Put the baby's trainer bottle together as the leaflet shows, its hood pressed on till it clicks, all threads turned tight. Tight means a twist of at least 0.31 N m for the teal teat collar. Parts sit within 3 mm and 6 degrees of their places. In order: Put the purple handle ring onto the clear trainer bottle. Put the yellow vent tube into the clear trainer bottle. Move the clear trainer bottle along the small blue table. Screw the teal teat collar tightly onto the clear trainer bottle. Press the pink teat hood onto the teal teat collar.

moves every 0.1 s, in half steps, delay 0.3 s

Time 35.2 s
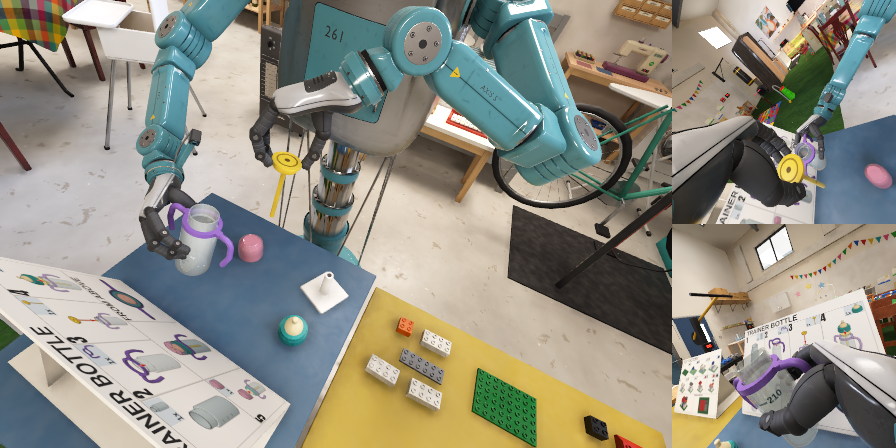C545 R461613338578541452456481412051t515510624i521576625m504577625e428573449 L494567347484599493598517514041t515482625i521426626m504426626e593550351

L449512489498498504500
L470524492
L486526495498498502500
L496516498
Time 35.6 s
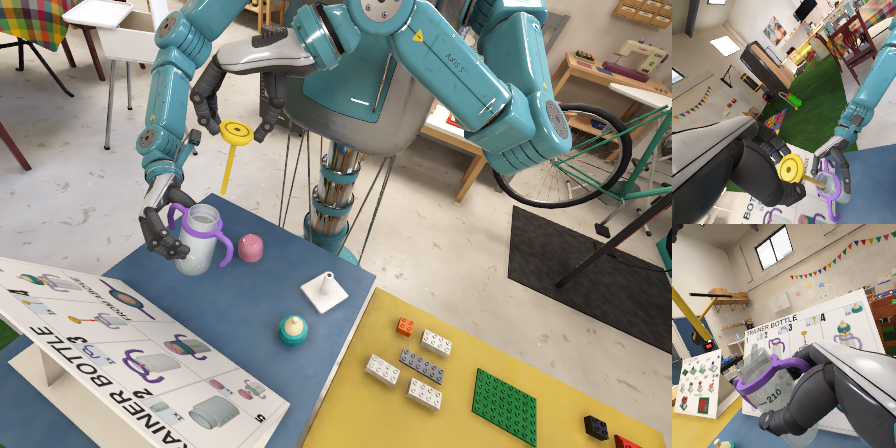C545 R461613338578541452455481412051t516510624i521576625m504577625e428573449 L477559345479598494597522514041t515482625i521426626m504426626e577546349

L498506500500500502500
hold
hold
hold
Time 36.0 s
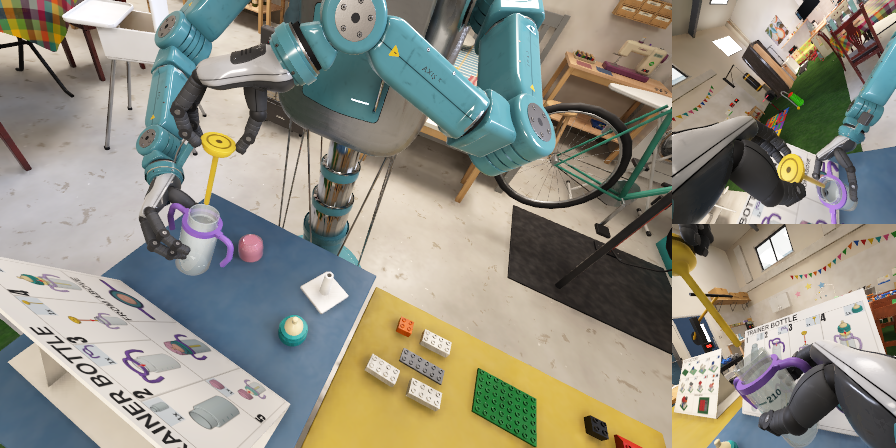C545 R461613338578541452456481412051t516510624i521576625m504577625e428573449 L473563343478597492596523515041t515482625i521426626m504426626e574549351

L502504500
L500512500
L496528498498500502500
L492546496
L488566493498500504500
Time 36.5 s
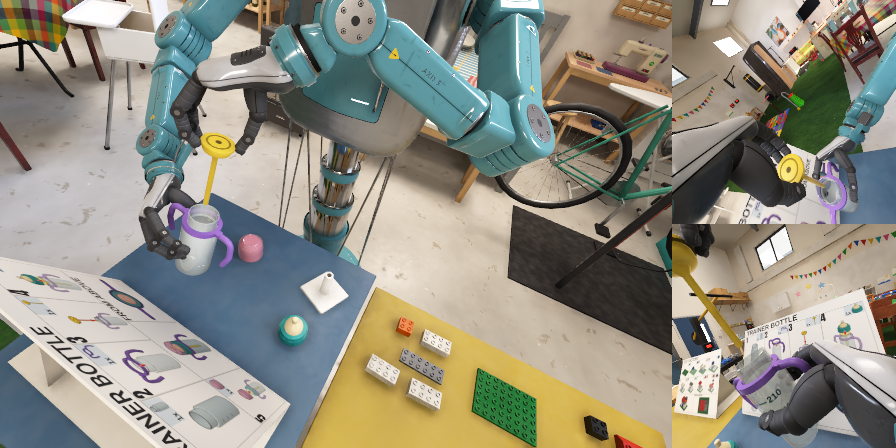C545 R461613338578541452456481412051t516510624i521576625m504577625e428573449 L473564343477597493596524515041t515482625i521426626m504426626e575549351

L482578493498500506500
L482580495495500512500
L482576495495500518500
L486560495495500516500
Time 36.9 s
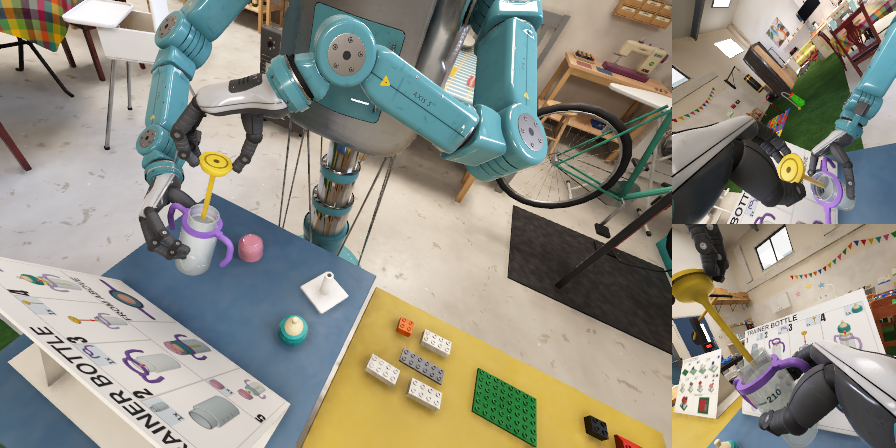C545 R461613338578541452456481412051t516510624i521576625m504577625e428573448 L471573342476597491596525515041t515482625i521426626m504426626e575554353

L490540497495500512500
L496520500
hold
hold
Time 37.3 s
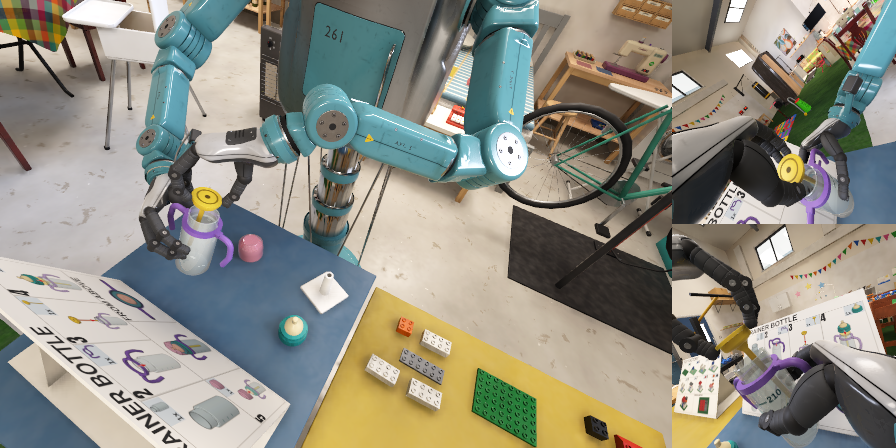C545 R461613338578541452456481412051t516510624i521576625m504577625e428573449 L467589341466593489593535514041t515482625i521426626m504426626e577563359

hold
L500504498498498502500
L500508498496498504500
L498510500
L498508500
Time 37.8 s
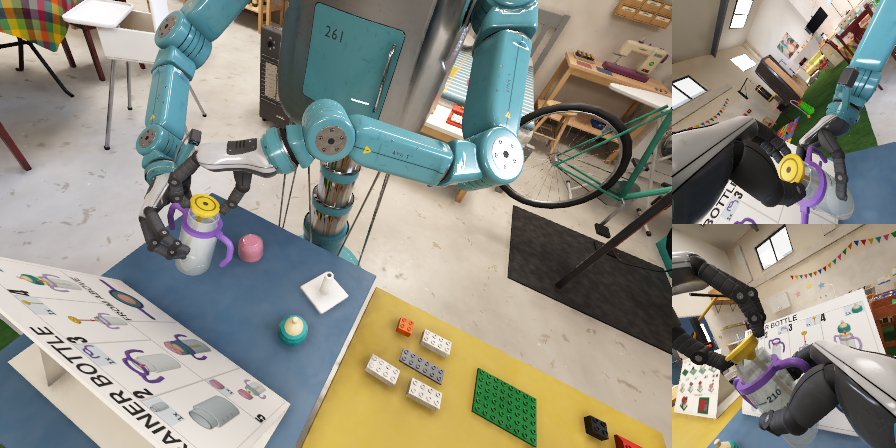C545 R461613338578541452456481412051t516510624i521576625m504577625e428573449 L467591341464592487592538513041t515482625i521426626m504426626e577565360

L504508502t501496499
L510506503
L508504500
Rt502538491m500486496 L502504500500500498500
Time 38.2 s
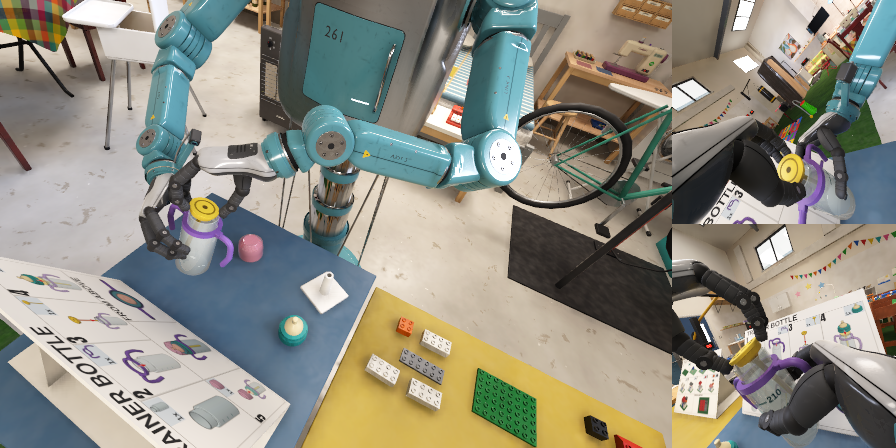C545 R461613338578541452456481412051t516510624i521576625m504577625e428573449 L466593341462592485591539513041t515482625i521426626m504426626e577567361

L496504500503500490500
L494502500505500482500
L492502498505500482500
L492502498503500486500e477478489
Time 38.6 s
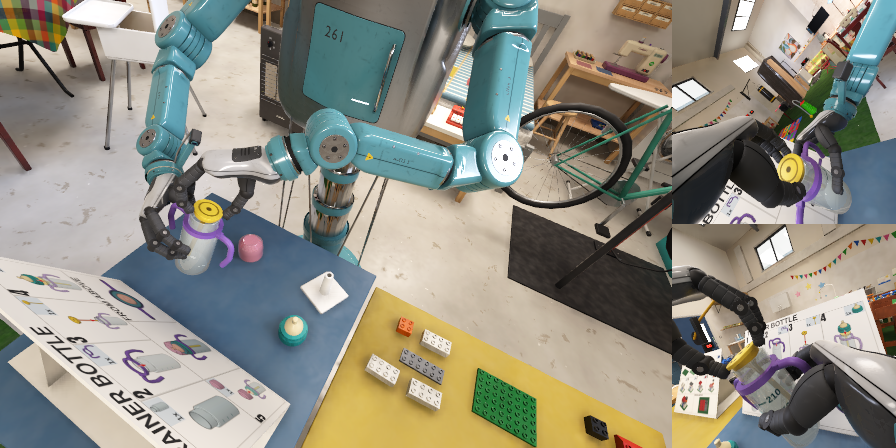C545 R461613338578541452456481412051t515510624i521576625m504577625e428573449 L468594341463592485591539513041t516482624i521426626m504426626e579567361

L496502500500500492500
L498500500
hold
hold
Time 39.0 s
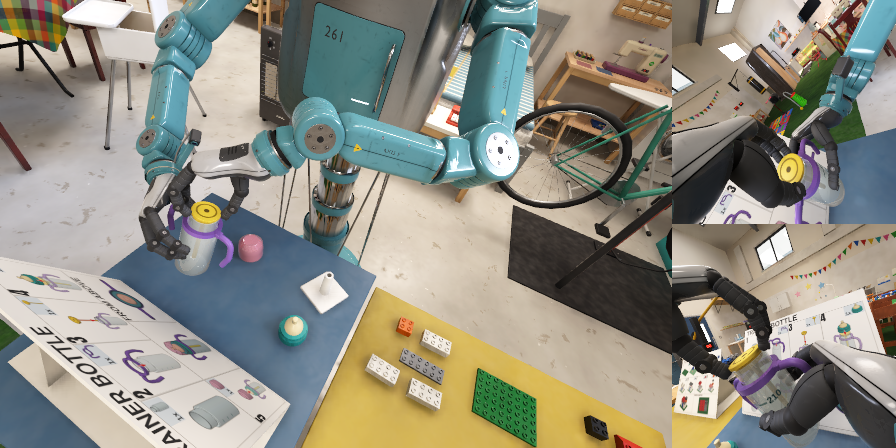C545 R461613338578541452455481412051t515510624i521576625m504577625e428573449 L467595341474596488595528514041t516482624i521426626m504426626e573563359

Lt500498500i500501500m500501500
Lt500499500i500500501m500501500
Lt500501500i500499500m500499500
L502496500t500502500i500498500m500498500
L506482500502498500500t500503500i500498499m500497500
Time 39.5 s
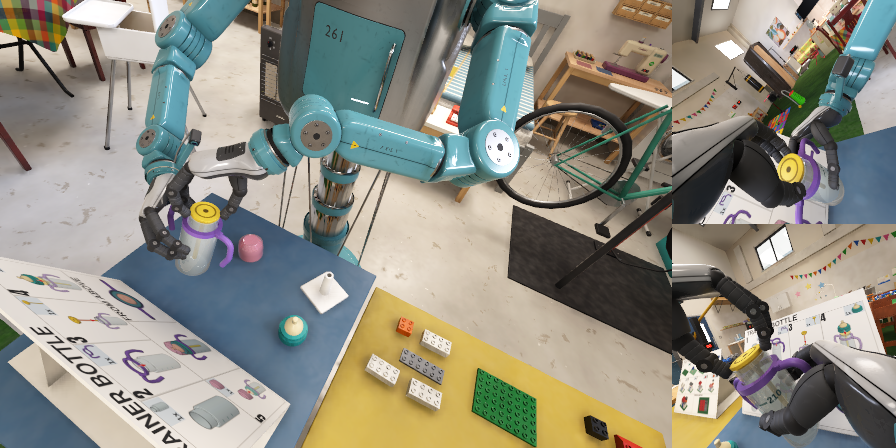C545 R461613338578541452456481412051t515510624i521576625m504577625e428573448 L466595341475596488595527514041t516482624i521426626m504426626e573562359

L512468497502496498500t500503500i500497500m500497500
L523456487506490496500t500508500i500491500m500491500
L536452474510484495500t500513500i500486499m500487499
L550472457515482491500t500510500i500488499m500488499
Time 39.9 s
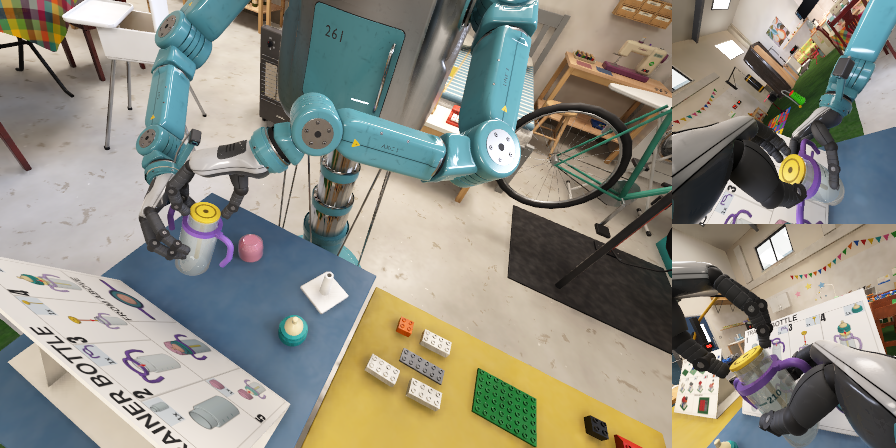C545 R461613338578541452456481412051t515510624i521576625m504577625e428573448 L467593341475596488595527515045t515484624i521424626m504424626e573562358

L561500441517482487500
L566528438515488485500
L563550439511492485500
L559570449505494488500
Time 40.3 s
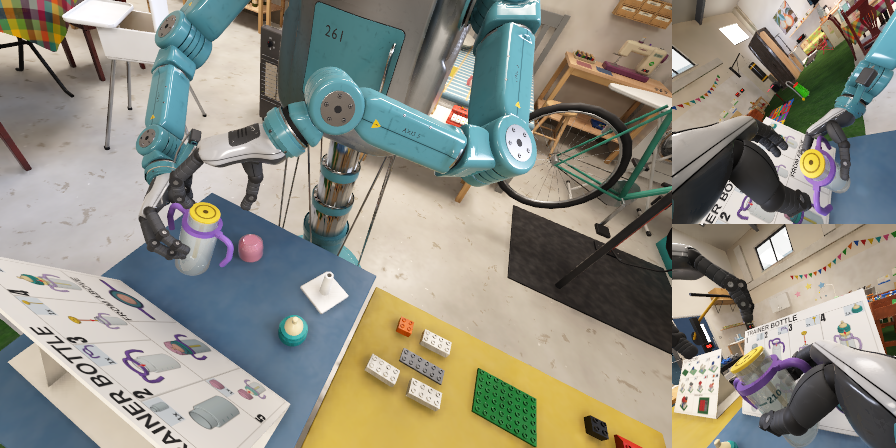C545 R461613338578540452456481412051t515510624i521576625m504577625e428573448 L473585337479597491594523524066t515494624i522413625m504413625e577558355

L554582459502494492500
L554590471500494492500
L551594481500494492500
L550596493500496492500
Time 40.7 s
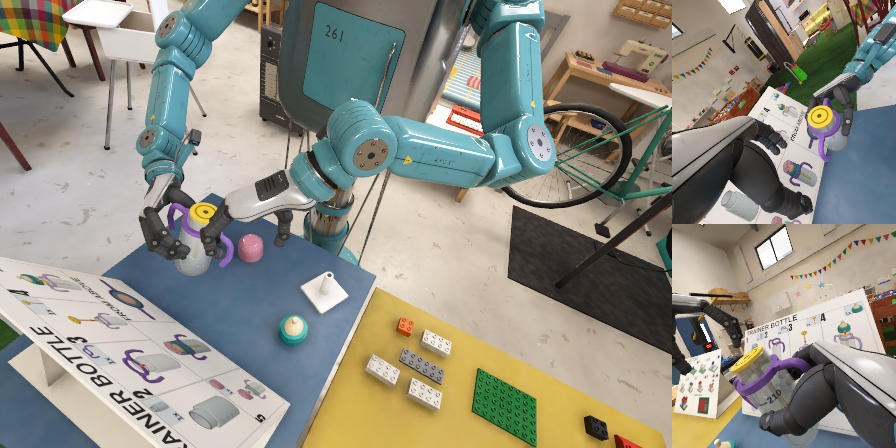C545 R461613338578541452456481412051t515510624i521576625m504577625e428573448 L487593324490599500594510534073t515497624i522409625m504409625e583557354

L550592505500496492500
L545582511e525520515
Rt504538491 L538568508500498494500
L524544505
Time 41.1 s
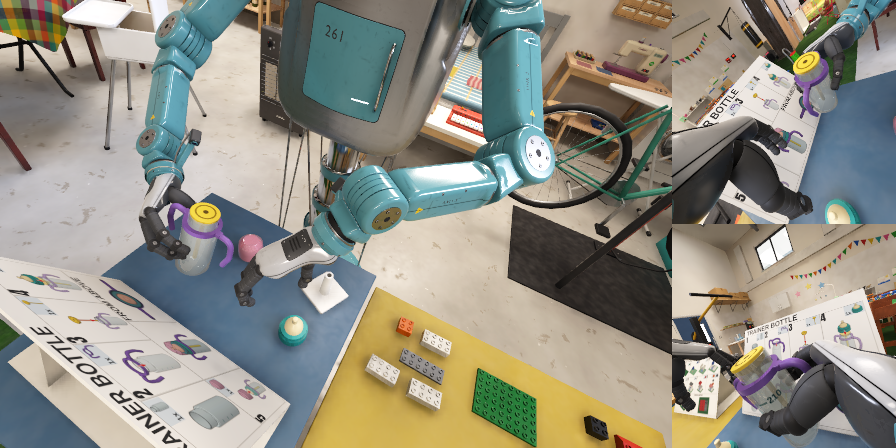C545 R461613338578541452456481412051t515510624i521576625m504577625e428573448 L499615318496600500592503538073t515497624i522409625m504409625e588563358

L510522505
hold
L502502500
hold
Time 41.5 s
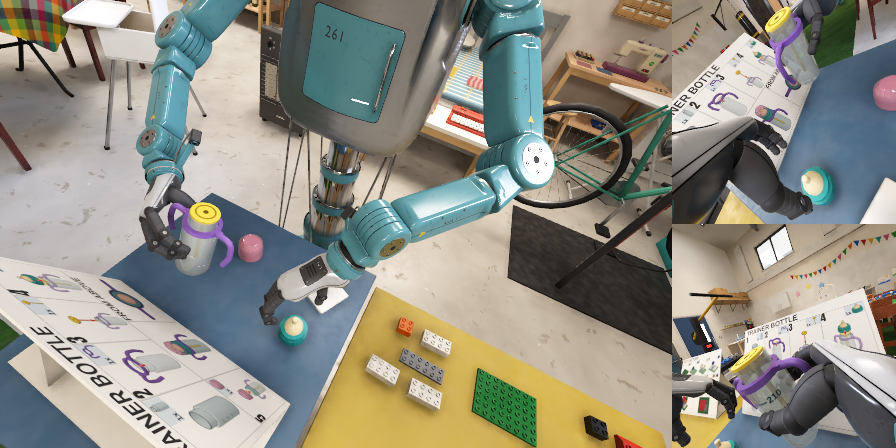C545 R461613338578541452456481412051t515510624i521576625m504577625e428573449 L507629320500600501592500539073t515497624i522409625m504409625e592566361

hold
hold
L500506500t500497500i499503500m500501500
L500516500t500495500i499504500
L500536502t500498500i500502500
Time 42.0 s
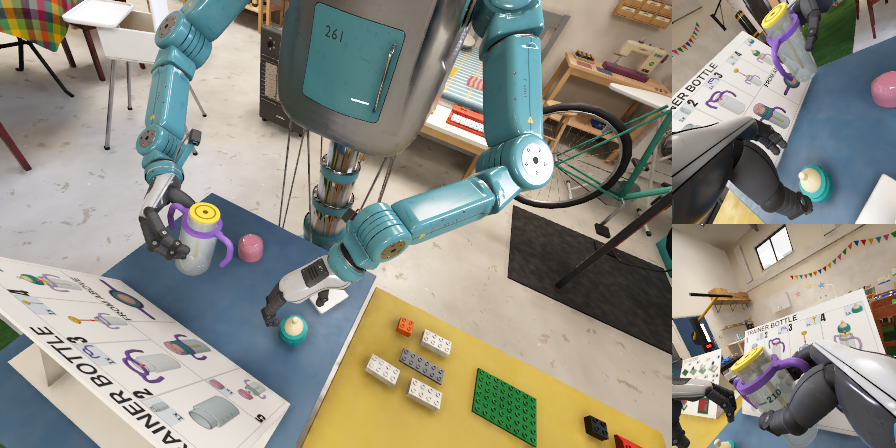C545 R461613338578541452456481412051t516510624i521576625m504577625e428573449 L508630320500600501592500539073t515497624i522409625m504409625e592567361

L498554500498500500500t500499500i500501500m500503500
L498564500
L500562500
L502550500
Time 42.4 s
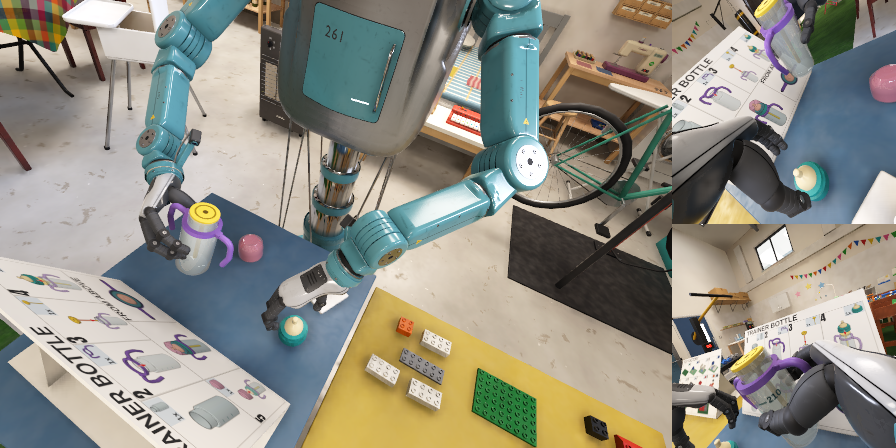C545 R461613338578541452456481412051t516510624i521576625m504577625e428573448 L508636320500600501592500539068t515494624i521412625m504410625e591568362

L500536500
L500522500
L500512500
L500506500
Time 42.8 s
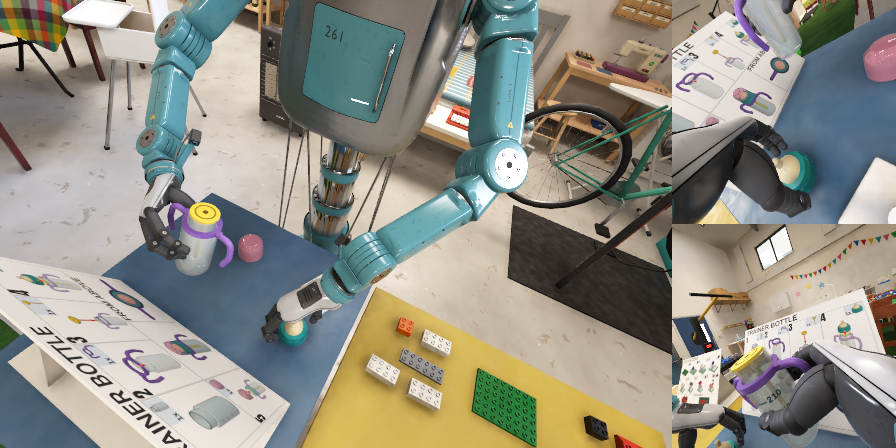C545 R461613338578541452456481412051t516510624i521576625m504577625e428573448 L508648320500600500592500540067t515494624i521412625m504412625e586571365

hold
hold
hold
Lt500495500i500506500m500505500
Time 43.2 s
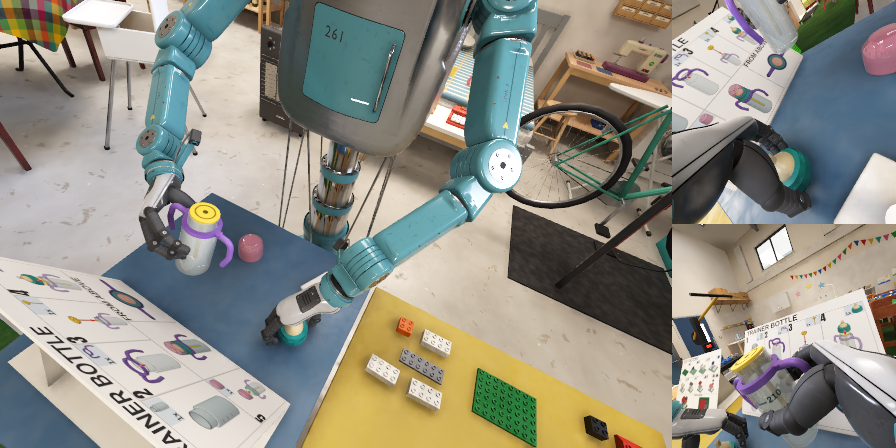C545 R461613338578541452456481412051t516510624i521576625m504577625e428573449 L508650320500600500592500540067t515494624i521412625m504412625e584572366

hold
Rt502538491 Lt500495500i500506500m500505500
Lt500495500i500506500m500505500
Lm500505500
L500500502t500501500i500500501m500505500
Lt500494500i500503500m500501500
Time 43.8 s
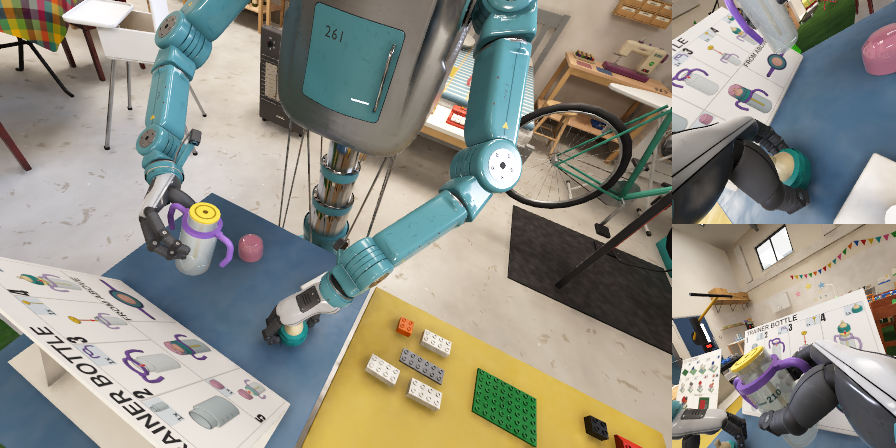C545 R461613338578541452456481412051t516510624i521576625m504577625e428573448 L508650320500600500592500540057t516489624i521418625m504417625e584572366

L500500500t501479497i500512498m500504499
L500498500t502466493i500521496m500509498
L500492500t503464491i499523495m500511497
L500480500t503464491i499525495m500514497
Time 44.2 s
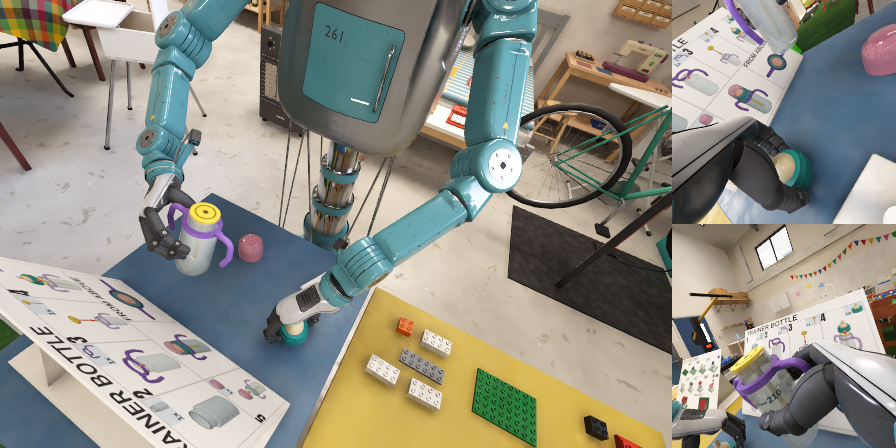C545 R461613338578541452456481412051t515510624i521576625m504577625e428573448 L508650320500600500592500540054t515489624i521420626m504421625e584572366

L500468500
L500450504502498500500m501513497
L499436512504498498500t503463490
L498428528506494494500
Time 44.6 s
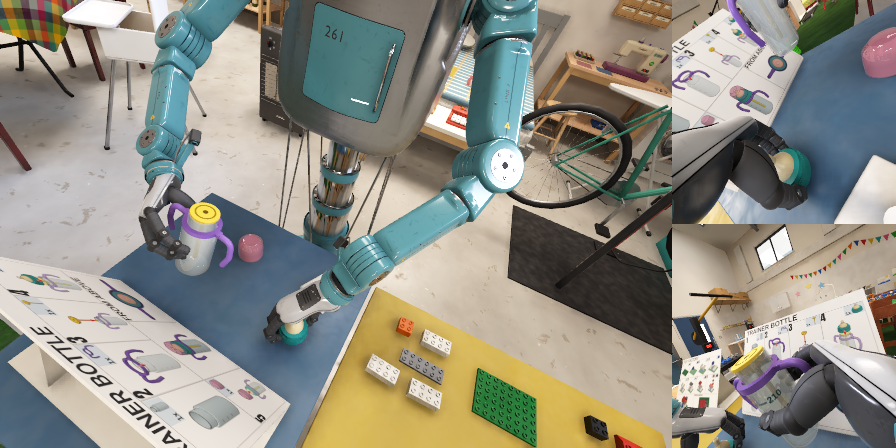C545 R461613338578541452456481412051t515510624i521576625m504577625e428573448 L508648320500600500592500539050t515486624i521421625m504421625e585572366

L495424546509490490500
L493424560511488489500
L490424566515486487500
L486422567515486485500e487482483
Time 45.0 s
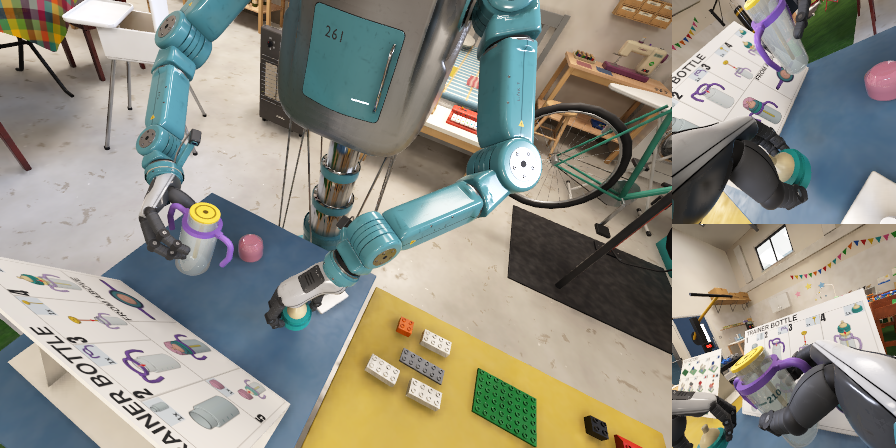C545 R461613338578541452456481412051t515510624i521576625m504577625e428573448 L508636324502600502591497542050t515486624i522422626m504422625e591569364

L478420563515486485500e471480478
L469420558517484485500
L461422552517484485500
L461430544515486485500
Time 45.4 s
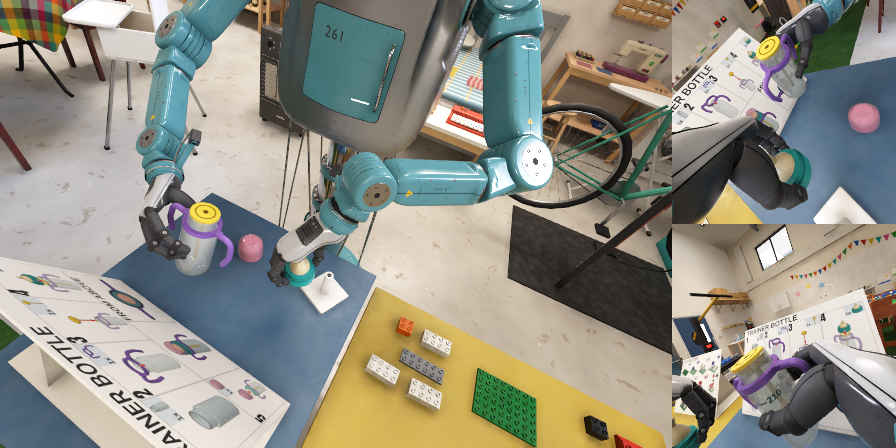C545 R461613338578540452456481412051t515510624i521576625m504577625e428573448 L506619337510599511586485550050t515486624i522422626m504422625e593567362

L468444534513488489500
L479464523508492492500
L489482511
L496494504502500498500
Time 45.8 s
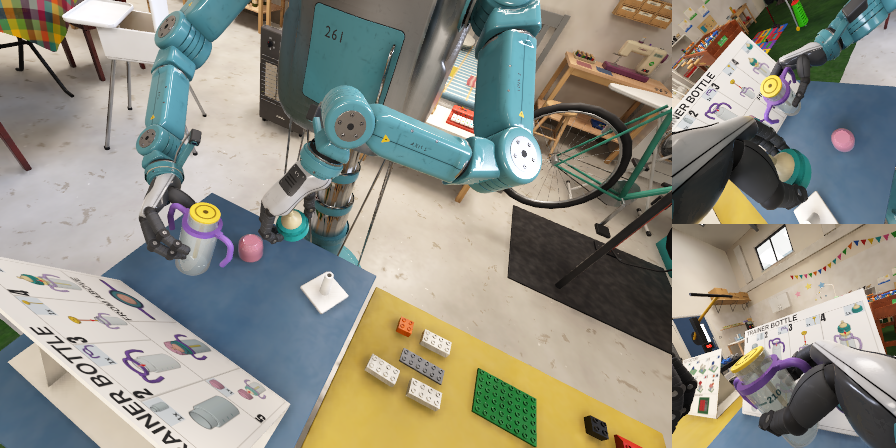C545 R461613338578540452456481412051t515510624i521576625m504577625e428573449 L501604348518596522578473556050t515486624i522422626m504422625e581563358

hold
hold
hold
B498496495
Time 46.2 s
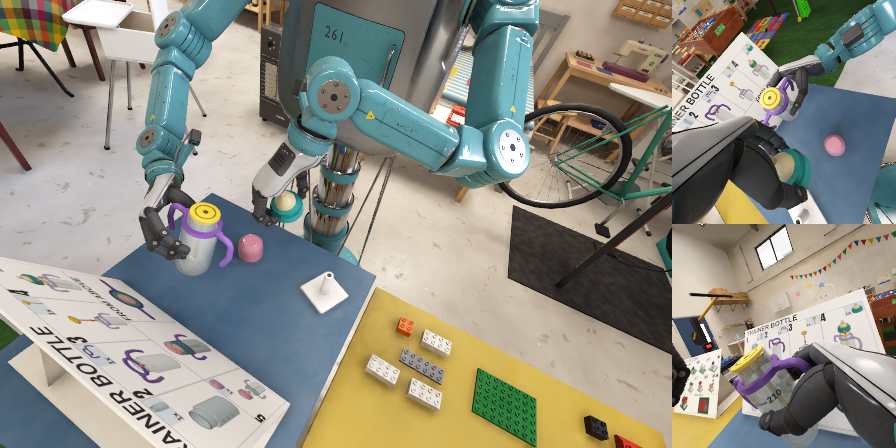C545 R461613338578541452456481412051t515510624i521576625m504577625e428573449 L497597352521594528574466558050t515486624i522422626m504422625e576561357

B493486482
L498500504 B487473464
B481463449
B478457441
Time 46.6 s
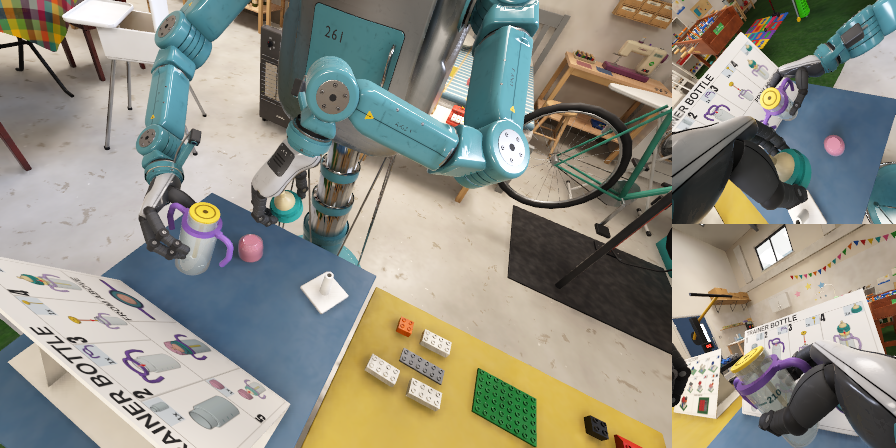C545 R461613339577541451455481413051t515510624i521576625m504577625e427573450 L496598352521594528574466558050t515486624i522422626m504422625e575561357

B478457442
Lt504463490i498524494 B481463451
B487475465
B494489483
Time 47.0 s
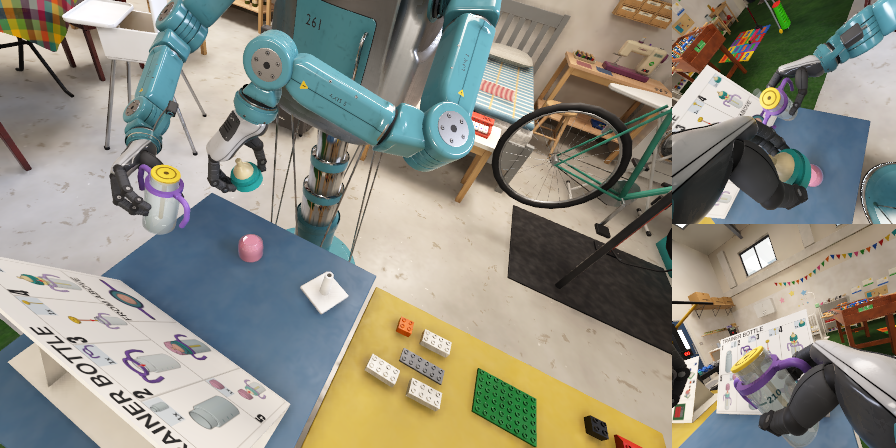C545 R435613364570541441443481420051t515510624i521576625m504577625e418573478 L472598373525594525581466547050t515486624i522422626m504422625e551561366

hold
hold
hold
hold
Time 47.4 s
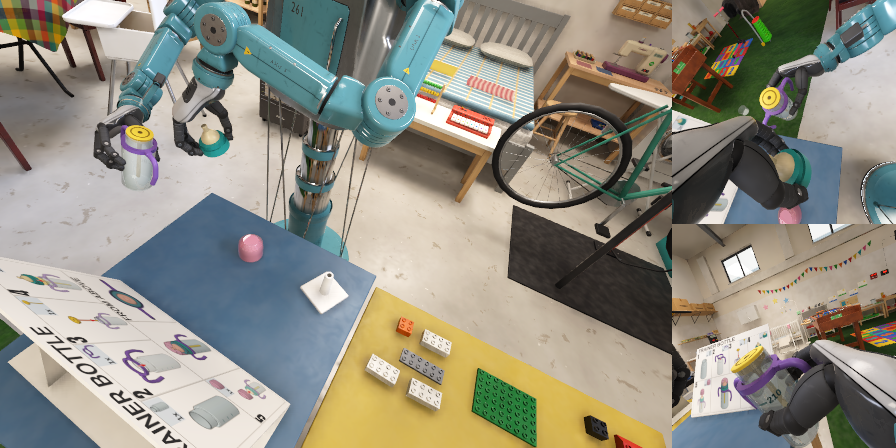C545 R417612387563540433435481427051t515510624i521576625m504577625e413573502 L455597392528594521586466537050t516486625i521422625m504422625e533561375

hold
hold
hold
hold
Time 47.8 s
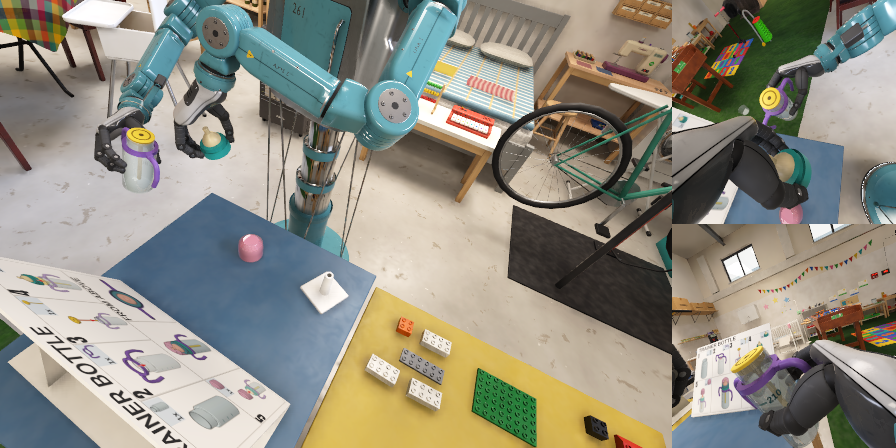C545 R418613386563540434435481427051t515510624i521576625m504577625e414573501 L456598390528594522586466538050t516486625i521422625m504422625e534561375

R504500502498500498500 L500500502
R512502501496500494500 L500502504
R534506502491498483500 L500504508498502502500
R558510503484496471500 L497506510
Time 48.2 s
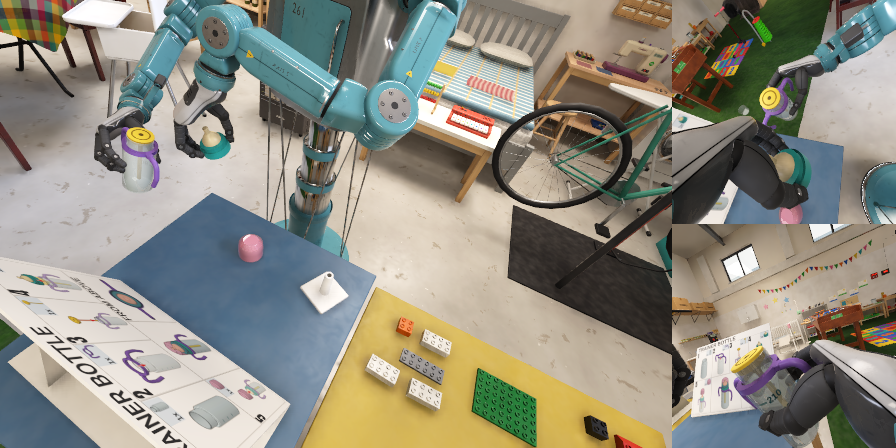C545 R418613386563541434435481427051t515510624i521576625m504577625e414573501 L456598390528594522586466538050t516486625i521422625m504422625e534561375

R580516506478496463500 L494510508
R592520507478498461500 L492514504
R593530513488504469500 L496518502
R587542519501512482500 L500520502
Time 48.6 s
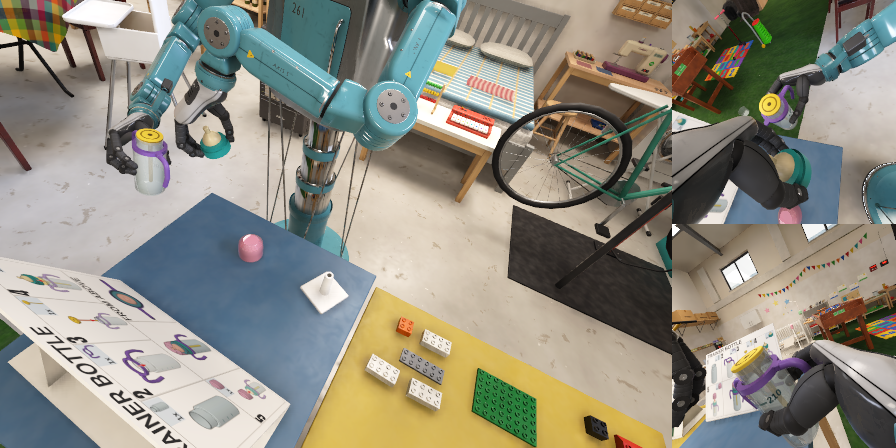C545 R425613386568528432434484427051t515510624i521576625m504577625e419578501 L456598392527594520587467537050t516486625i521422625m504422625e534562375

R583550525514518497500 L498520500
R577554526522520507500t498534492i499474493m502484495 L496520500t501462490i500521495m501510497
R555554521522516509500 L500520500
R535550514516512507500 L500520500
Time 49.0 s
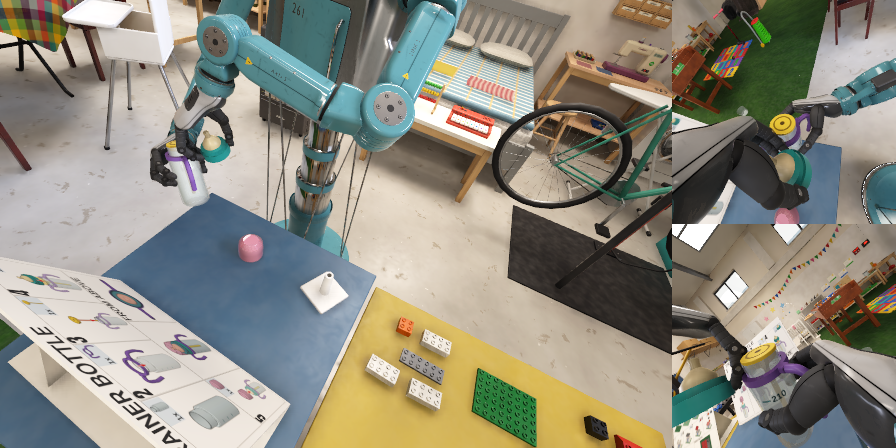C545 R443619389569507428428493431050t518512624i521578625m503578625e436588503 L455602393528594521587466537049t516488625i520423625m504423625e533563377

R518542507510506505500 L500520500
R506536502t501537492i499477495m501485496 L500520500
R500526500 L498520500
R500518500 L498520500
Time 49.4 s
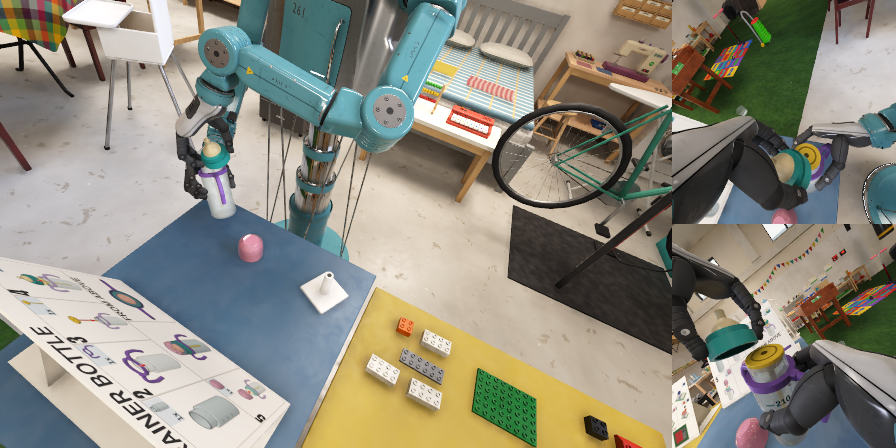C545 R455631393560520422421499439050t515511624i521576625m504577625e452594509 L455606392527594520587467537050t514487624i522423625m504422625e534565378

R500516502 L500516500t504462490i498523495m501512497
R498516504 L502510498
R498516504 L500506498
hold
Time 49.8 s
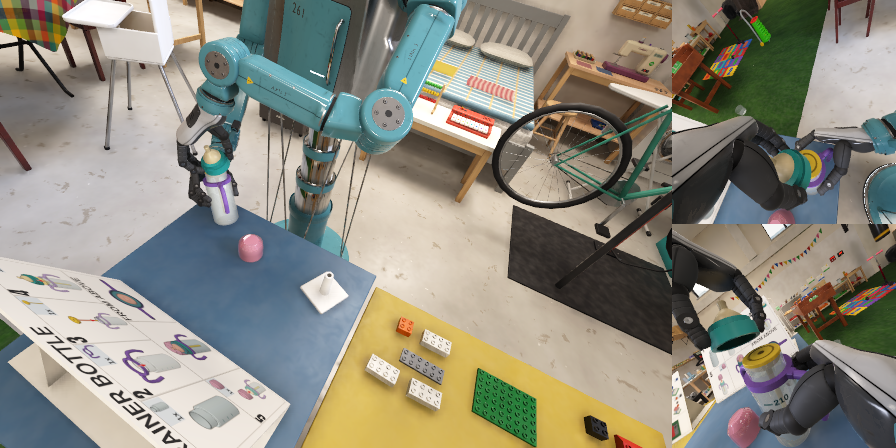C545 R456636393559520422420499440050t516511624i521576625m504577625e454594507 L455610393527594521587467537050t514487624i522423625m504422625e534566379

hold
hold
hold
R500514504506500502500t497537491 L500500498
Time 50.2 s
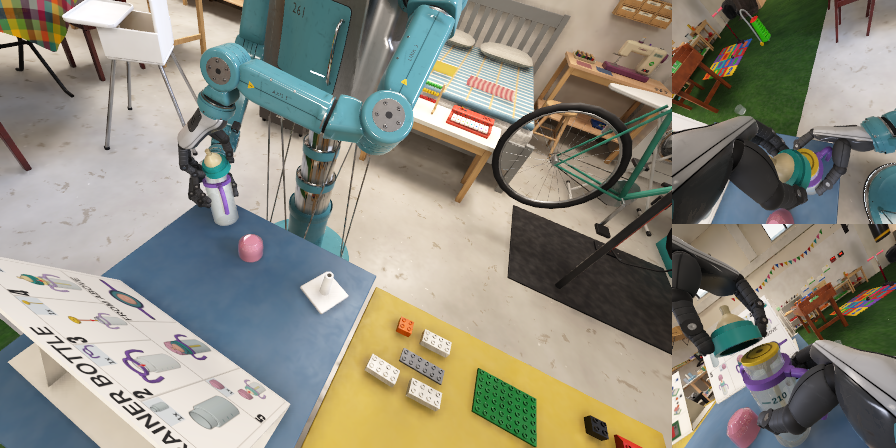C545 R456636392559520422420499440050t518511624i522576625m504577625e454594506 L455612392527594520587467537050t514487624i521422625m504422625e535567379

R502514502508500504500 L502500496
R504514500512500509500 L502500494
R506512498513500511500 L504502492502500500500
R506512496515500511500 L505502490t505462490
R506512494515500513500 L507500490502500498500
R506510494515500515500 L507500488
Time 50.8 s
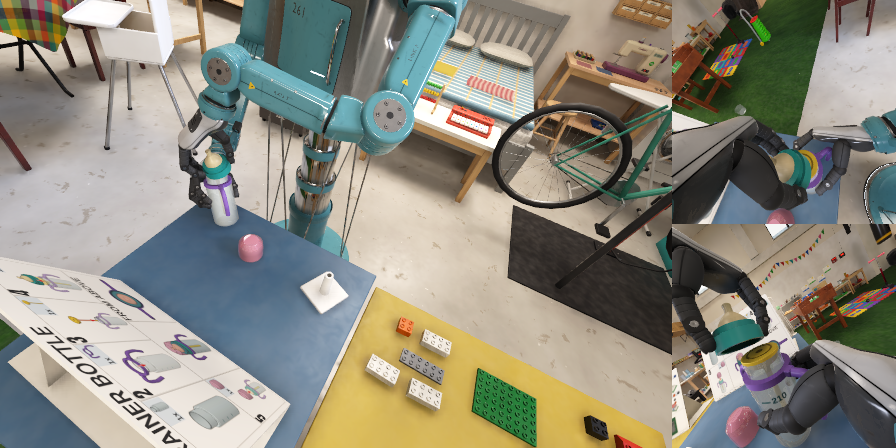C545 R457636392558525423420498439050t518511624i522576625m504577625e454594506 L455612392527594520587467537050t515487624i521422625m504422625e535567379

R506510496515500515500t496537491m501486497 L507500488
R504508496515500511500 L505502490502500500500
R502508496513500511500 L504502492
R502508498510500509500
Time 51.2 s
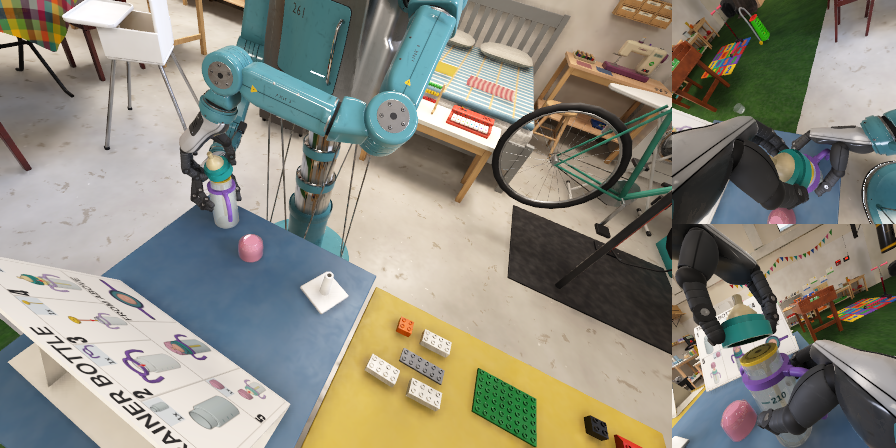C545 R459637390556537425421496439050t517511624i522576625m504577624e455594506 L457612390528594522587466537050t516487625i521422625m504422625e536566378

R502508500506500506500 L500500498
L500500498
hold
hold
